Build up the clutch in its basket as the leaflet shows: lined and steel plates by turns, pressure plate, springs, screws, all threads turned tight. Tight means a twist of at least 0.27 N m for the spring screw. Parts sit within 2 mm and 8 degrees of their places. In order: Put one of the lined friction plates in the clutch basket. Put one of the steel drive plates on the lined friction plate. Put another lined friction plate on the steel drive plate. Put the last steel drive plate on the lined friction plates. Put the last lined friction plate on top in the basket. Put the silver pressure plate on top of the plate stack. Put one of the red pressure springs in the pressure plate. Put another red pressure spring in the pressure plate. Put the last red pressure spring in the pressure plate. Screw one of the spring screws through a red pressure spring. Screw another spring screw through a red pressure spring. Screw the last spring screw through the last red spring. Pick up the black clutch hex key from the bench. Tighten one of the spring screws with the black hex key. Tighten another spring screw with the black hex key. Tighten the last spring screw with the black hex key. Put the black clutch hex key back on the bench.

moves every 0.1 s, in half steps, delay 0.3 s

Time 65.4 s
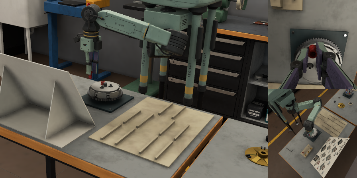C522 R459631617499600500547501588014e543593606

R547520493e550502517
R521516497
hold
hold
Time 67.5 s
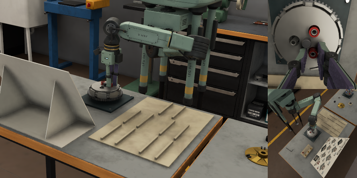C522 R478642613500600500547500588023e567598610

R491480501500494500505
R477460505500484500500
R445462514500458500500
R411478523500432500500
R390492527500418500500
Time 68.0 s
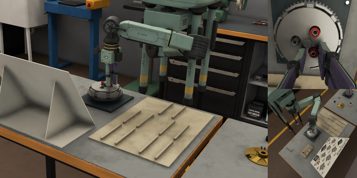C522 R477640613500600500545500590025e566597610

R384498528498414501500e387474491
R380500530498410501500e379498489
R380502530500410500500e378512492
R380500530499410503500e380498507
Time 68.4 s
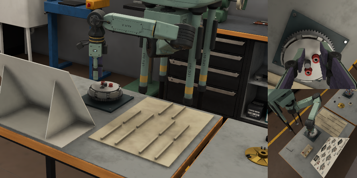C522 R456635618501600500491500600029e545586609

R383500531499412503500e386502513
R385500530498412501500e386506520
R384504528498412501500e388504530
R390508527498416501500
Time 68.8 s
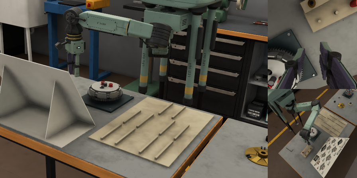C522 R435636624501600500440500580029e526586609

R399512526499424503500
R425524519499442503500
R451538511499462503500
R476544503498482501500
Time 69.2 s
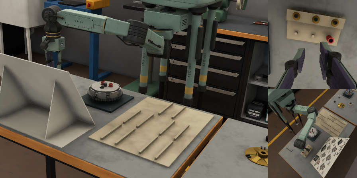C522 R409637630501600501403501525029e498587618

R489542502498492501500
R497526502
hold
hold
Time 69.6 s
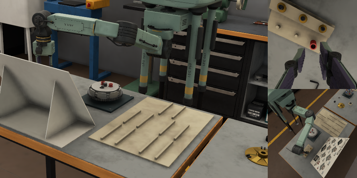C522 R403643632501600500400501508029e492589620

R502500499
R502504499501500502497
R500516500
R500530500
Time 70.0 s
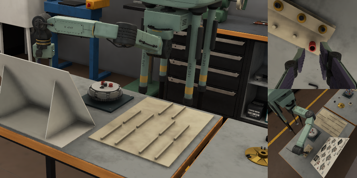C522 R402646632500600500400500507029e492590619

R501538502
R500534500
R500520500
hold
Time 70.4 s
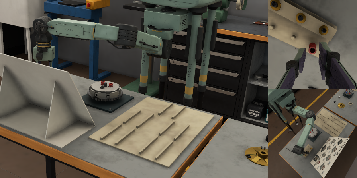C522 R403650632500600500400500507026e492591618

hold
R502498499500500500475
hold
R500500500
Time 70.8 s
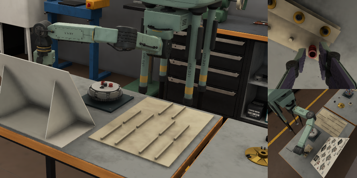C522 R403653632500600500400500507025e492593618

hold
hold
hold
hold
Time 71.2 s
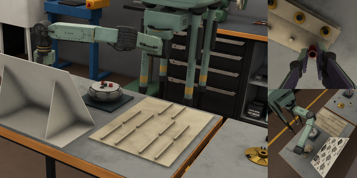C522 R403653632500600500400500507016e492593618

hold
R500476500
R500450500
R500424500
R504416500
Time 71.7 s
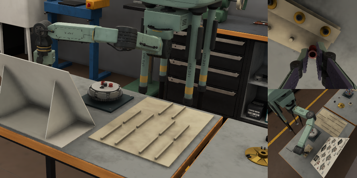C522 R403653632500600500400500507015e492593618

R523420491
R548432483e540472490
R580460470e572500464
R603486461e593512453
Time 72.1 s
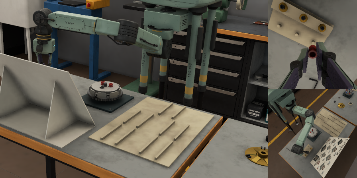C522 R403638632499600500400499507015e493588620

R614500457
R617502458
R616502460
R617502458
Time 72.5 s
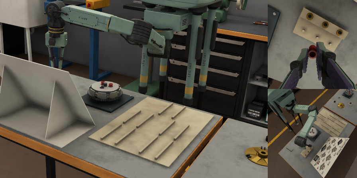C522 R421631625499600500400499507015e506586614

R617500458
R615502459e610516497
R612504461
R599506466
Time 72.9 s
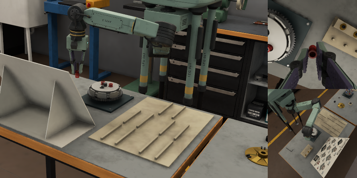C522 R447631616499600500400499507015e536586609

R572512475
R544520483
R520516490
hold
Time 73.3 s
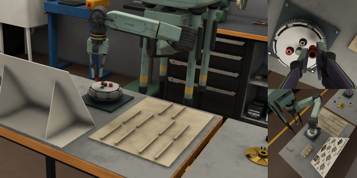C522 R466631609499600500400499507015e553589610

R501500502
hold
R500502500
R500508500
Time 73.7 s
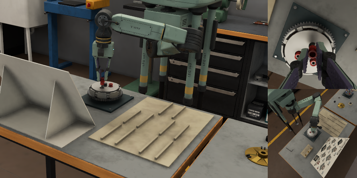C522 R469634608500600500400500507015e558590610

R500516500
R500522500
R500528500
R498532501
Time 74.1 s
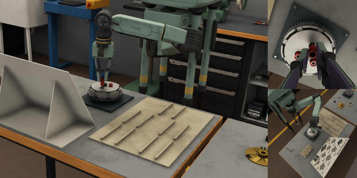C522 R470635608500600500400500507015e558591610

R498534501
R500522500
hold
hold
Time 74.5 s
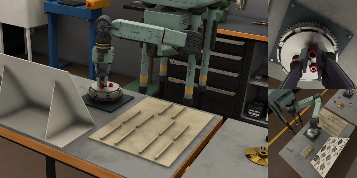C522 R469641608500600500400500507015e559593609

R500502500500500500510
R500502500500500500508
hold
hold
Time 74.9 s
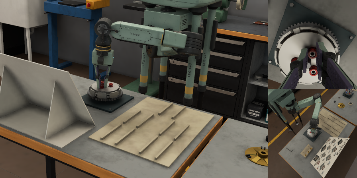C522 R469642608500600500400500507015e559594609

hold
hold
R493476500500498500500
R477456500500494500500
R440456501500482500500
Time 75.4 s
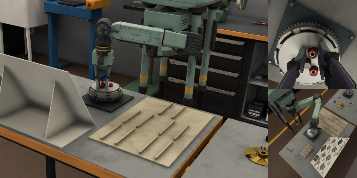C522 R469643608500600500400500507023e559594609

R404474504499468498500e402474492
R379490505499460498500
R372498505500460500500
R369500504498458501500
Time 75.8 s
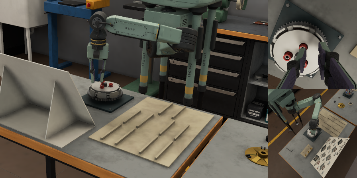C522 R461636608500600501400500498023e553590609

R375502505498460501500
R386512505498464501500
R410524503499470503500
R440540501499480503500
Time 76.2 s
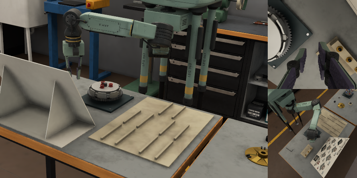C522 R435635609501600501405501469023e528586609

R467550499498488501500
R487552498
R495546499
R500530500
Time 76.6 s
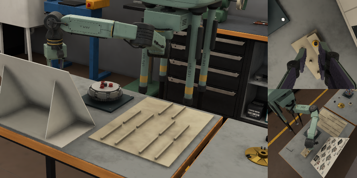C522 R419640610501600501412501453023e509588612

hold
hold
hold
R501512497501500502496
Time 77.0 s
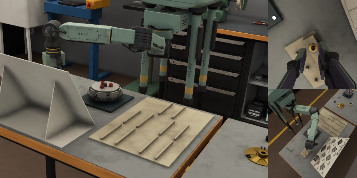C522 R418648610501600500412501452023e508592611

R501522497
R501528497
R499522498
R500512500
hold
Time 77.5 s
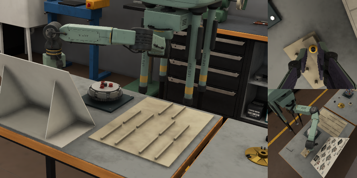C522 R418650610500600501413500452019e508593610

hold
R500500500500500500481
hold
hold
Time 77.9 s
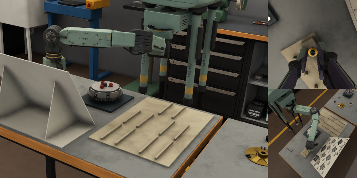C522 R418653609500600501412500452019e508594610

hold
hold
hold
hold
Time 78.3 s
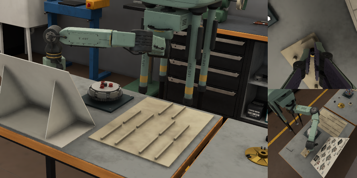C522 R418653610500600501412500452006e509594610

hold
R500478500
R500450500
R502424499
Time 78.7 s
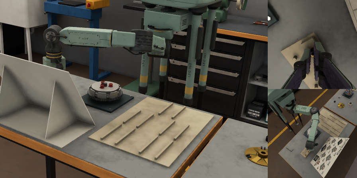C522 R418653610500600501412500452005e509594610

R507416500498498501500
R532426502500490500500
R563444504499482498500e558474495
R596468505502472499500e590500479
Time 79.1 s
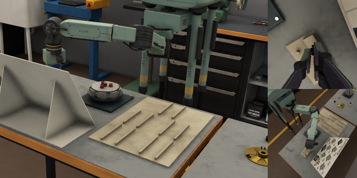C522 R419640610499600500413500451005e509588612

R616488507502468499500e610506478
R627500505502464499500e624498488
R628502507501464497500e625490502
R625500509502464499500e619490512
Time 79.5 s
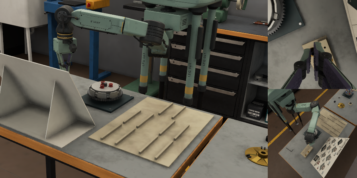C522 R436632611499600500422499437005e526585609

R625502509502464499500e622494520
R617504509503466498500
R605508507503470498500
R576514506501478497500
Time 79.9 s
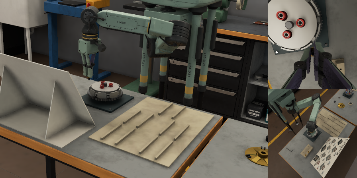C522 R458632612499600499438498421005e545584610

R547520504501486497500
R520516502
hold
hold
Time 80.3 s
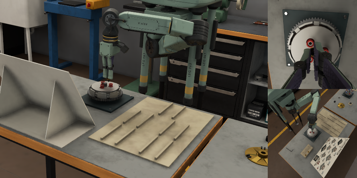C522 R478634613500600500455499411005e568584616

hold
R500508500
R500514500
R500518500
R500516500
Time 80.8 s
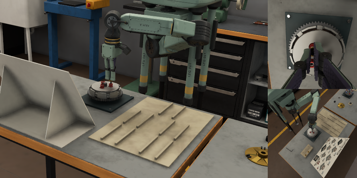C522 R479636613500600500455500411005e568584616

R500512500
hold
hold
R500504500500548500500
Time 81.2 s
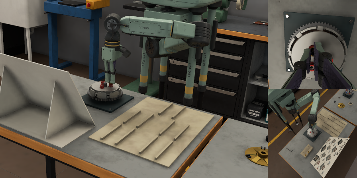C522 R479639613500600500455500411005e569585616

R499504498500598500500e497550476
R499504498500624500500
R499502498500626500500
R499502498501626502500e498530489
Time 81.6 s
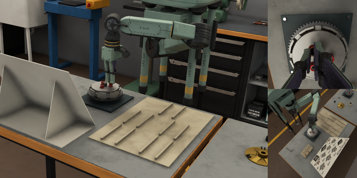C522 R479639613500600500437500422005e568586615

R499504498500626500500e500512496
R499504498500630500500e500500500
R499504498500628500500e501496502
R499504498500630500500e500504500
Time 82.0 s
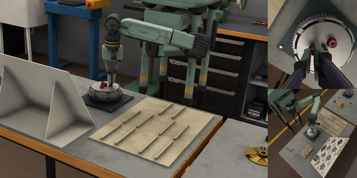C522 R479639613500600500400500510005e567596611

R499504498500628500500e499504498
R497504499500628500500e495508496
R497504499500628500500e498496501
R497504499500628500500e497502499
